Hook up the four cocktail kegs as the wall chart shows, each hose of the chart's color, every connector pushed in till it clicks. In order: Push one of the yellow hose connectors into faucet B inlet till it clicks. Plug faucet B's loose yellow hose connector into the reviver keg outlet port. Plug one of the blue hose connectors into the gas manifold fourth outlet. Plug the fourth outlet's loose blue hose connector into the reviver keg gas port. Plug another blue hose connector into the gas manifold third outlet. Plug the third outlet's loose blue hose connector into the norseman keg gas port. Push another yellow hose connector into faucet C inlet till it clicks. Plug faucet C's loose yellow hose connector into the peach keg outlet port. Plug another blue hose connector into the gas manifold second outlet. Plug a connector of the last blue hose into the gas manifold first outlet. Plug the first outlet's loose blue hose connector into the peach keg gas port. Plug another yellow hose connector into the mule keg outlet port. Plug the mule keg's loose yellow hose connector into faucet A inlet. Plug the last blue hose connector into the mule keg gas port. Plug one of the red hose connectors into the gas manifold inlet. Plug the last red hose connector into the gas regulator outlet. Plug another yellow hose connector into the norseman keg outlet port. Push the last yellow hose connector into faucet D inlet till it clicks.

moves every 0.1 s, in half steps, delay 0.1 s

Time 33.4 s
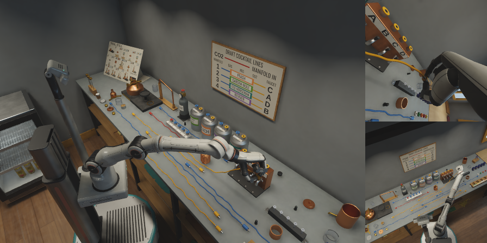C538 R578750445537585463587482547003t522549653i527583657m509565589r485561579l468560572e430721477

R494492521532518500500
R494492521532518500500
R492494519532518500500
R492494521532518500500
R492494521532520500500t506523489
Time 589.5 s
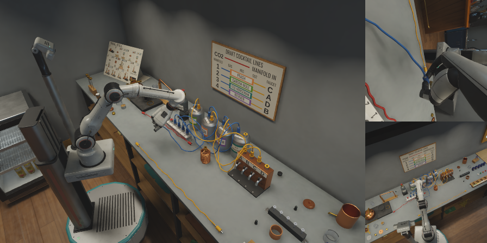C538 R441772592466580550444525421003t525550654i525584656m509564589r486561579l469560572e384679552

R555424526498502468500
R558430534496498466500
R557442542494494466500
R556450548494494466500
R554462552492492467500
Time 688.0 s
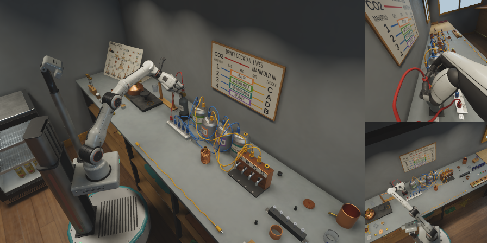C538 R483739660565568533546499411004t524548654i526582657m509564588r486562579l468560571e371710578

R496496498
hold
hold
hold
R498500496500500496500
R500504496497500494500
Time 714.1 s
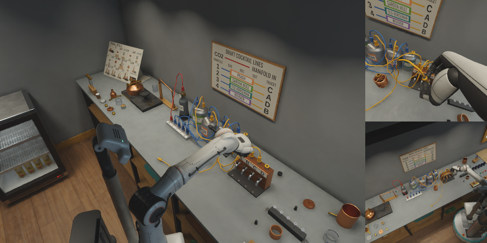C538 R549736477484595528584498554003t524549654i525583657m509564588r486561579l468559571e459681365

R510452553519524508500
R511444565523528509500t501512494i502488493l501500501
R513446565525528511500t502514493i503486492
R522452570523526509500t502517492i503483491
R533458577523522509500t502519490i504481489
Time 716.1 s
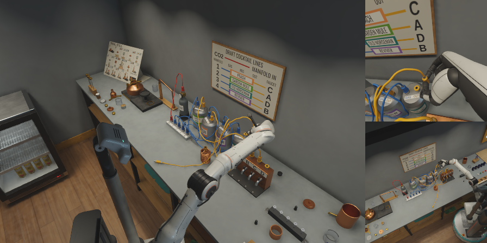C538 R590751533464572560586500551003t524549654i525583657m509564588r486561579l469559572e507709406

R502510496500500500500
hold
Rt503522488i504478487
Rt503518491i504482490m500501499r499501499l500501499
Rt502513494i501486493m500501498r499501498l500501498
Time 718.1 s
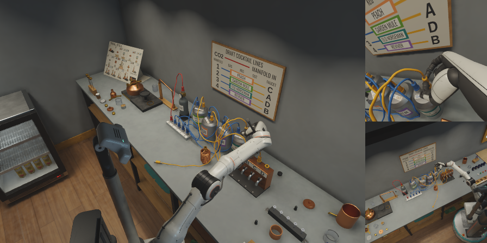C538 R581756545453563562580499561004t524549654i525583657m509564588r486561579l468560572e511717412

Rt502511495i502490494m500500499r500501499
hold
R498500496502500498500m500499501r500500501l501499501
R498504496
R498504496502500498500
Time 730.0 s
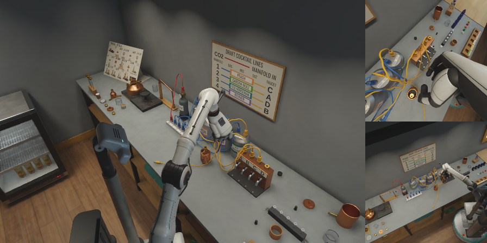C538 R530736513483588545562545436018t525538654i524594656m508561605r486557594l470556584e478698411

R407546462476526519500
R409548462478526519500
R409548462478526519500
R413548461478526519500
R415552463478526521500
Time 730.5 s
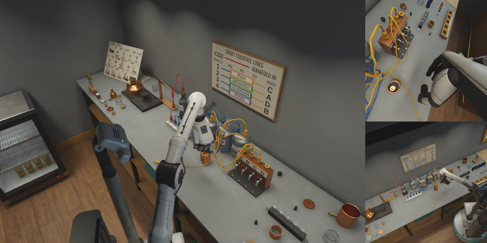C538 R506748503480592533535538415018t525538654i524594656m508561605r486557594l470556584e473695410

R420554467478524521500
R422554467478524521500
R426554468478526523500
R430552470478526523500
R430554472478526523500
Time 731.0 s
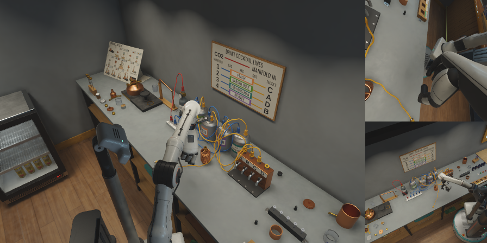C538 R486762494471593522506525403018t525538654i524594656m508561605r486557594l470556584e471696411

R433552473480524522500
R433548473480524520500
R437540473482524520500
R439532475484524518500
R447524478488520515500
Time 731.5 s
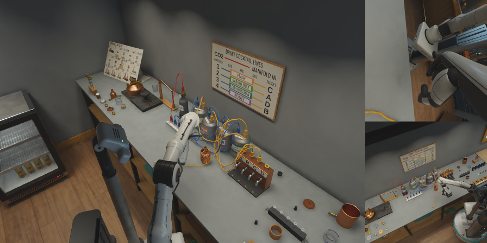C538 R468774487461591515480507402018t525538654i524594656m508561605r486557594l470556584e470696411

R456514483489514513500
R466508486491510509500
R479504490497506506500
hold
R500498496500500502500
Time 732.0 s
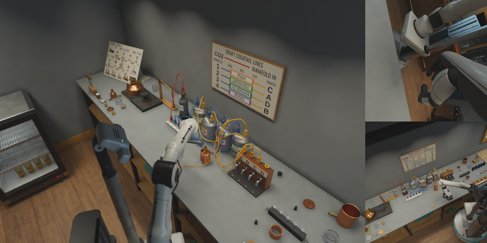C538 R461776484457589513471500404018t525538654i524594656m508561605r486557594l470556584e470695410

hold
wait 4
R502500498
hold
hold
hold
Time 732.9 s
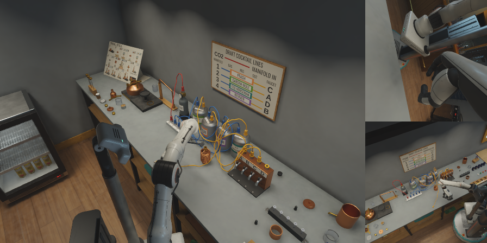C538 R461776484456589513471500404018t525538654i524594656m508561605r486557594l470556584e470695411

B499503500
B494512500
B488524500
B482536500
B478545500
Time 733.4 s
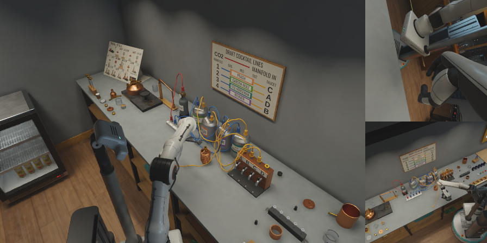C538 R455776492456589513471500404018t525538654i524594656m508561605r486557594l470556584e463695419

B475551499
B474554499
R500498498 B474554500
B476550500
B479544500
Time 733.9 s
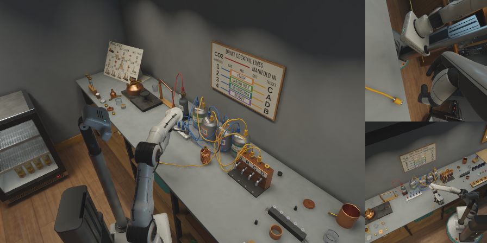C538 R436776518457589513471500404018t525538654i524594656m508561605r486557594l470556584e444695444

B483534500
B488523500
B495511500
hold
hold
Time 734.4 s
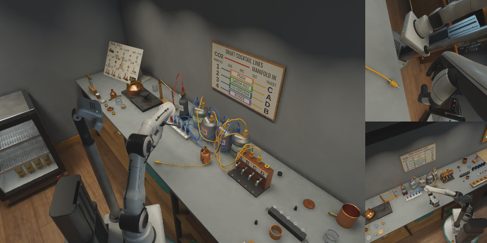C538 R428776527457589513471500404018t525538654i524594656m508561605r486557594l470556584e437695454

hold
hold
hold
hold
hold
R509514505
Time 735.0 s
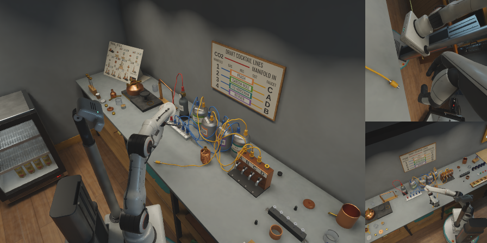C538 R429776528456589513471500404018t525538654i524594656m508561605r486557594l470556584e437695454

R517532512500502500500
R528546519
R533548522
R526550519502498500500
R515550512
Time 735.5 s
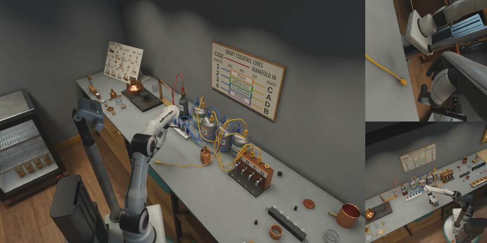C538 R435786532456589513471499404018t525538654i524594656m508561605r486557594l470556584e441701461

R509544505
R504534500
R500516498
R500504498
hold
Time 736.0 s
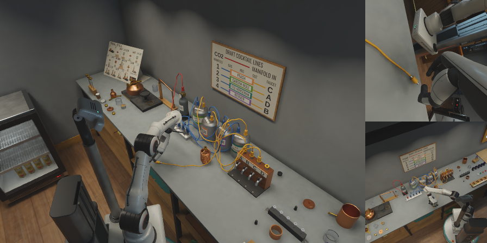C538 R436796534456589513471500404018t525538654i524594656m508561605r486557594l470556584e442704464

hold
R502512496506500513500t500502500i500499500
R503528494509500529500t500506498i501495498m500501497r500500497l500500498
R505536491510500535500t500502500i500498500m500501500r500500499l501500500
R503538492512500535500t500499501i500500501r500500501l500500501
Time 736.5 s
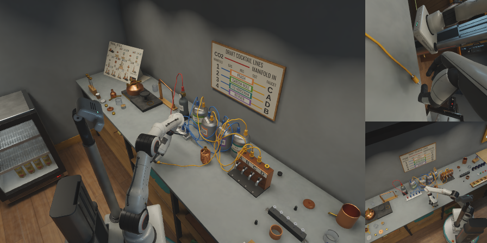C538 R436799533445582517471500404013t525542653i525592655m508562604r486557592l470556583e446706465

R501542494509500525500i499502501
R502542496506500513500
R500534498
R500526498
R500512498
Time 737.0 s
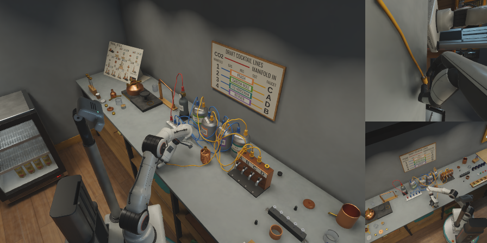C538 R435809533432570521471500404017t525540655i524594656m508562605r486557594l470556585e451711468

hold
hold
Rt501506500i501495500
R500502496
R500500498
R502500500500500500500i500495500
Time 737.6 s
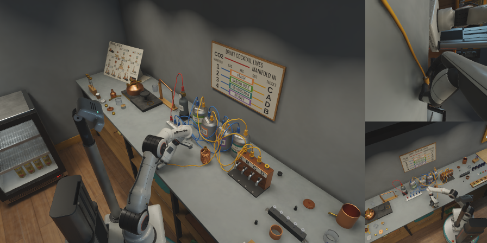C538 R435810533433571521471500404011t524545654i525592656m508562605r486557594l470556585e450710468

Ri500495500
Rt500501500i501495500
Rt500502501i501495500
Rt500503501i501495500
Rt500503500i500495500
R500502498t500499500i500498500
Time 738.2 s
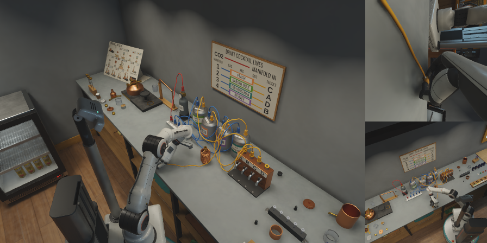C538 R436809533432571521471500404005t524548655i525586657m509562605r486557594l470556585e451711468

Rt501507496i501491496m500500498r500500498l501500498
Rt502516492i503483491m500500495r500500496l501500496
Rt503523488i505477487r500500496
Rm500500495r500500496l501501496
Rt503524488i505477487m500500496r500500496l501501496
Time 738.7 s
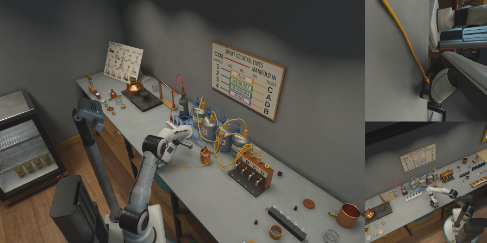C538 R436810533432571521471500404002t524550654i525584656m509562600r486557590l470556581e451711468

Rm500500496r500500496
Rm500500496r500501496l500501497
R500496496m500500496r500501496l500501497
R501478494m500500496r499501496l500501497
R505452491502498498500t503522488i505478487m500501496r499501496l500501497
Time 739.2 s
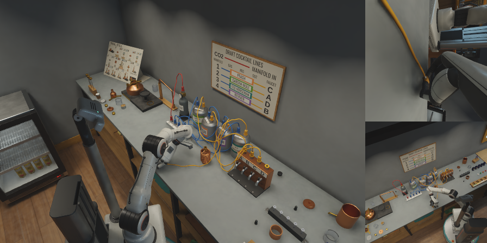C538 R436809532432571521471500404002t524550654i525584657m509562593r486558584l470558575e450710467

R513434487505492493500t502518491i504482490m500501496r500501496l500501497
R518428480511486489500t502513494i503486493m500501496r500501497l500501497
R521428475516480484500t502514493i503486492m500502498r500502498l500501498
R525432471518476480500t502516492i502483491m500501500r499502499l500501500
R530438466518474478500t502519490i503481489r499503500
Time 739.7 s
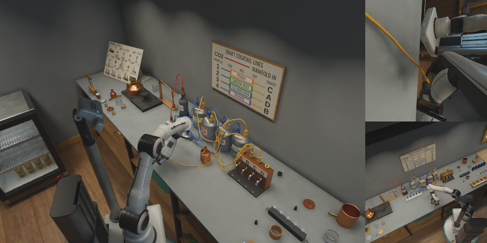C538 R441792528437575521483513402003t525550654i526584657m509564588r486560579l469560571e445698456

R540440463518474478500t502521489i504479488
R554440458518474480500t503524487i505477486r500501500
R569444452518476480500t503523488
R579448447516478480500t504523488i500476485
R581454447514478480500i504475485
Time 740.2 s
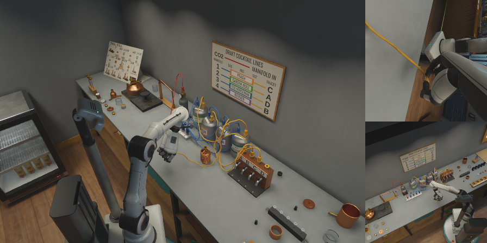C538 R456776517447582523509532406003t523550654i526584657m509564588r486561579l469560572e440688439

R585458446512478481500
R587458446512480483500
R587458448514480480500
R587460450516478478500
R583462452518476478500
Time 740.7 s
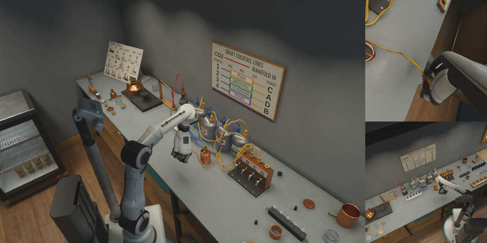C538 R480765504456586526533542415003t523550654i527584657m509564588r486561579l469560572e437683424

R577464455517476476500
R574466459517476476500
R570466462519476476500t506524488m500500501
R568468464519478476500
R565470467519478474500
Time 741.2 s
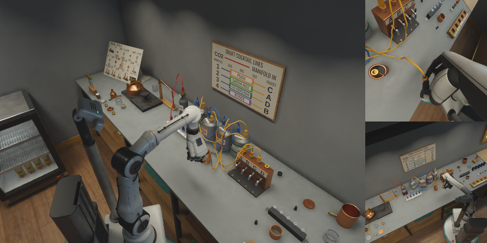C538 R501756493466588533559547434003t524550655i527584657m509564589r486561579l469560572e430681412

R563472469519476474500
R559472469519476476500
R559472469519478476500
R557474471519478476500
R559476473521476473500
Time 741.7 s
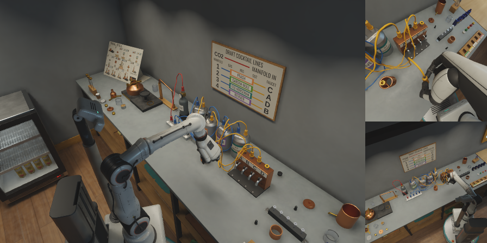C538 R518749486475587542580543458003t525550655i527583657m509564589r486561579l469560572e422681404

R561478473521476475500
R563478471521478475500
R567482470519478476500
R573486472519478476500
R583490471522478477500
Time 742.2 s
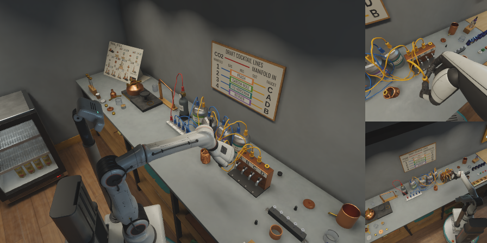C538 R535744480481583553594530486003t525550655i527583657m509564589r486561579l469560572e420681405

R585494470520480480500
R583498473518482480500
R580504477514486482500
R580508479512488485500
R574512482511490489500
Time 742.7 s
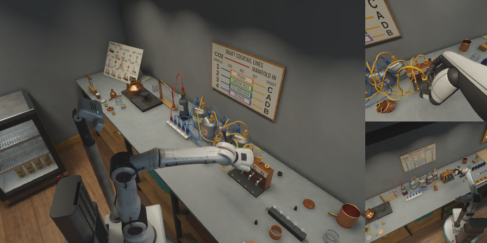C538 R558743474483577562599515508003t525550655i527583657m509564589r486561579l469560572e436681409

R569516484509492491500
R565518487507494493500
R567520486507496493500
R565520487505496493500
R563520487506496495500
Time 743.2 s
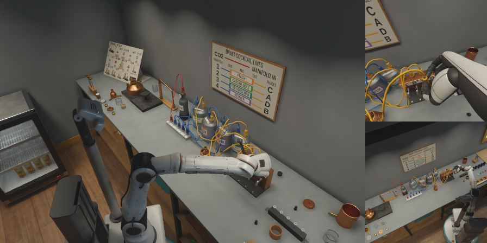C538 R576748471483574565598508517003t525550655i527583657m509564589r486561579l469560572e455686409

R563520489506494495500
R563520489505494493500
R561518489505496493500
R563518487506496495500
R563520487506496495500
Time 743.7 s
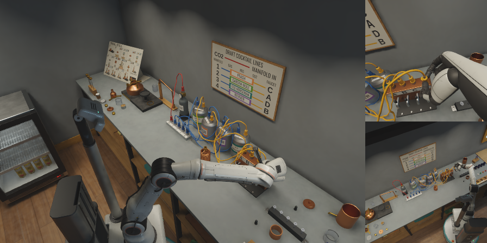C538 R594754468482572567597503523003t525550655i527583657m509564589r486561579l469560572e474695409

R559520489506496495500
R536510494504498496500
hold
hold
hold
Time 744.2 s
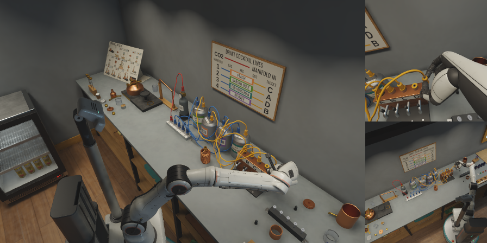C538 R604757466481571568596500527003t525550655i527583657m509564589r486561579l469560572e482701408

R500500500
hold
R493500513502500500500
R486504538506500499500
R480506557508500499500
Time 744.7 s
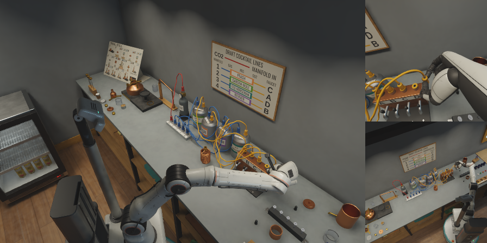C538 R603757469482570569597499526003t525550655i527583657m509564589r486561579l469560572e481701409

R480508557506500501500
R485510542506502501500t505522488i504478486
R489514529t505522489i503479487m500500499
R494512515t504518491i504483490
R497504506t502516492i502486492
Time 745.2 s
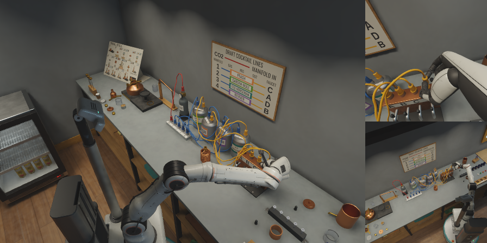C538 R600761481482567572597499526003t526550655i527583657m509564589r486561579l469560572e480699412

R498500500t502515493
Rt502512495i501489494
hold
hold
hold
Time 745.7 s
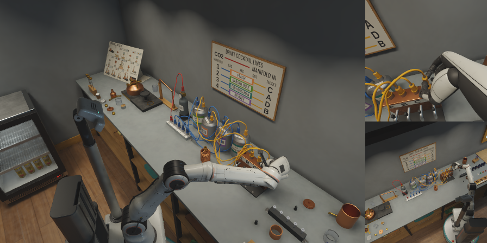C538 R600761481482567572597499525003t526549655i525583657m509564588r486561579l469560572e480700412

R496496498
hold
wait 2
R498502498500498496500
R498506498499498492500
R500508498t501513494i502488494m500500501
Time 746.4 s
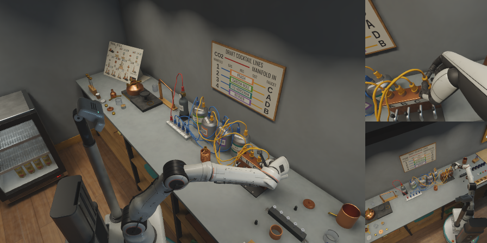C538 R599762481483567572596496526003t526549655i525583657m509564588r486561579l469560572e479699412

R498506498t501516492i503486492
R498506498i503486493
R498506498t501512494i502489494m500500499
R498504498500500498500
Rt501515493i502487493
